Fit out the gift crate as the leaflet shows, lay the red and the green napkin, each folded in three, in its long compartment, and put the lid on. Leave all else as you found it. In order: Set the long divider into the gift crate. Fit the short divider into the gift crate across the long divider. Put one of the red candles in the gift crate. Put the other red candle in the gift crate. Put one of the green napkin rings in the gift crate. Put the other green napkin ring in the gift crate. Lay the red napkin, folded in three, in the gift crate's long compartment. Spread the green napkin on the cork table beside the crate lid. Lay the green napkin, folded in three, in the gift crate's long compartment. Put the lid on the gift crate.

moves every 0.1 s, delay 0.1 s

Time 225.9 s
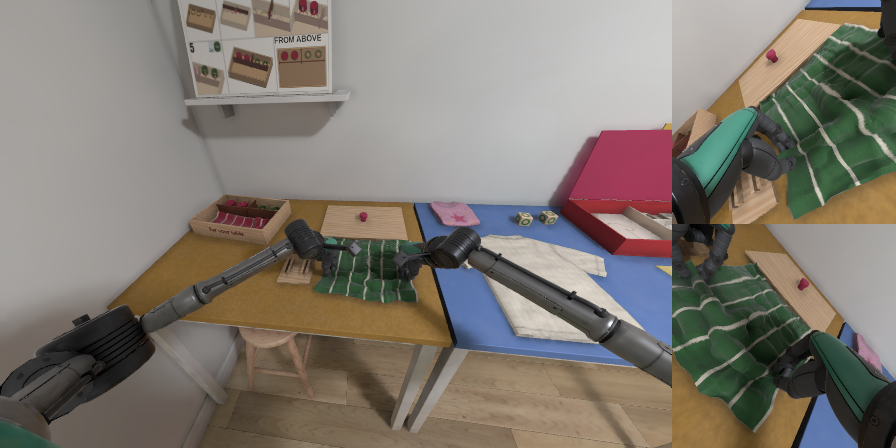C536 R543621352500600502479498598000t515538625i524552626m507552626r490540566l479539560e597571258 L491621360501600502475502403008t514470625i524449626m506445625r490460566l478461560e414580288 E514526

Rt500503499i499498499m499498499 L500504502t500492499m500505500
Rt501514496i498494498m499493497r500500499l500500499 Lt500490499m500506500
R501502501t502525490i497489495m498488493r500500497l500500497 L500503501t500490499
R501495501t504531487i496488494m498485492l501500497e503494501 L499496501
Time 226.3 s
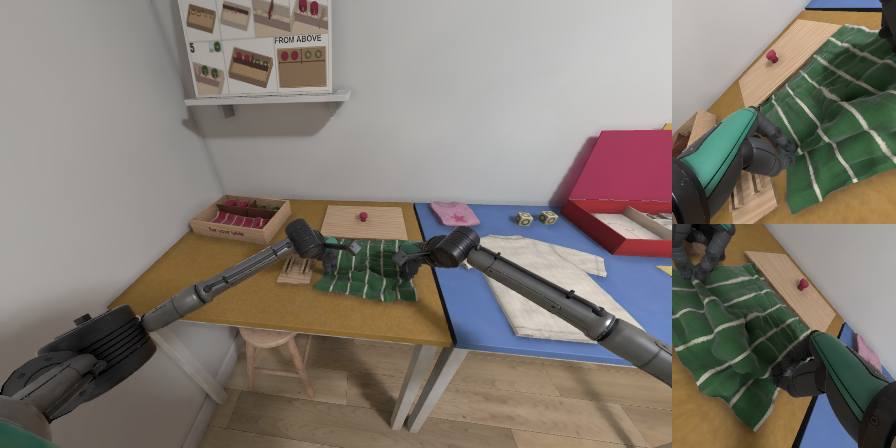C536 R543621353500600502479498598000t514538625i524548625m506550626r490540565l479539559e596571259 L492620361501600502475502403000t515466626i524454624m507451626r490460566l478461560e414580288 E514526

R502487501m498486492r500500497 L498489502t501489497i499502499m499504498
R502482500r500500497l501501497 L498483501t502479493i498507498m499510495r500500498l501500498
R502483499 L499483500t503470488i496511495m498514492r500500497e498492504
R501489499i497488495r500500497l500500498 L499489499t504468486i495512494m497515491l501500497
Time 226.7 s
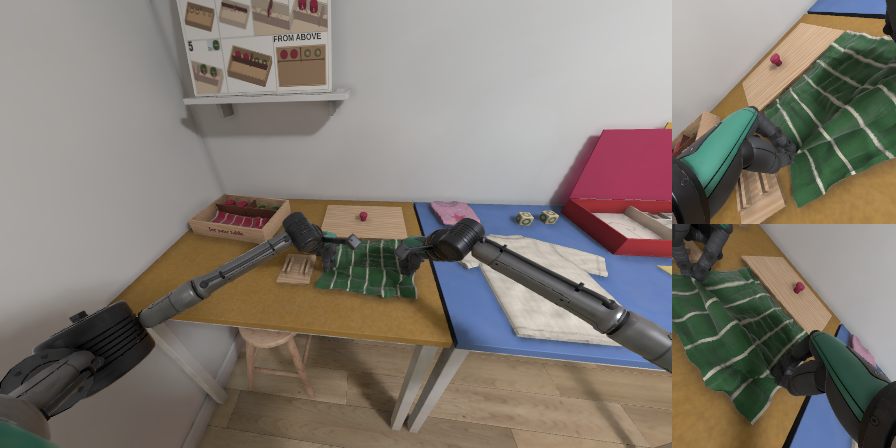C536 R544616352500600502479498598000t514540625i523548625m506550626r490540561l479540555e598568258 L491616360501600502475502403000t515464626i524454624m508451627r490460565l479460559e413578288 E514526

Rr500501497l500500498 Li495511495r500500497
Rl500500498 Lr500500497l500500498
Rr500501498l500501498 Lr500500497l500500498
Ri495491496r500501498 Li500514494r500500497l500500498
